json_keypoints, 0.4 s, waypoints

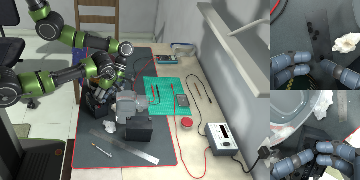R 463 45 99, -19 -11 -98, -54 -82 19, 3, tips 0 -10 129, 12 10 130, -12 8 130. L 520 157 41, 0 0 -100, -44 -90 0, 14, tips 0 16 129, 12 -15 131, -12 -15 131. Base. Camera 555 -709 862, 5 74 -67, 100 0 7
{"right": {"points": [485.8, 57.9, 216.6, 469.5, 54.2, 97.3, 457.2, 35.7, 101.6], "thumb": [0.0, -10.3, 129.3], "index": [11.5, 10.3, 130.2], "middle": [-11.5, 8.5, 130.0]}, "left": {"points": [520.2, 157.0, 161.0, 512.5, 141.2, 41.1, 527.4, 172.0, 40.9], "thumb": [0.0, 16.4, 129.4], "index": [11.5, -14.5, 130.6], "middle": [-11.5, -15.2, 130.6]}, "base": [0.0, 0.0, 0.000]}

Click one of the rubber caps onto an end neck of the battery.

{"right": {"points": [486.9, 58.1, 205.3, 469.9, 53.5, 86.2, 458.9, 36.9, 90.1], "thumb": [0.0, -8.9, 128.6], "index": [11.5, 8.9, 129.7], "middle": [-11.5, 9.0, 129.7]}, "left": {"points": [520.2, 157.0, 161.1, 512.5, 141.1, 41.1, 527.4, 172.0, 41.0], "thumb": [0.0, 16.4, 129.5], "index": [11.5, -14.8, 130.8], "middle": [-11.5, -16.0, 130.5]}, "base": [0.1, 0.0, 0.000]}
